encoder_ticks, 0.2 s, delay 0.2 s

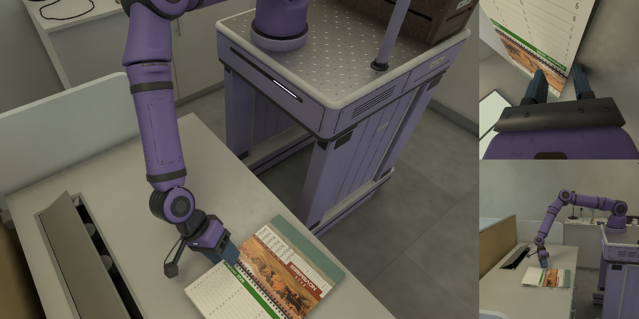R joints -10 76 33 80 9 34 -14, 772 384 32, -31 52 -79, 36 -71 -61, 44. Camera 951 672 761, -40 -52 -75, -80 60 1
1930,2911,2425,2957,2147,2435,1894,44

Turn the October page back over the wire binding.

2027,3002,2549,2916,2184,2513,1786,44
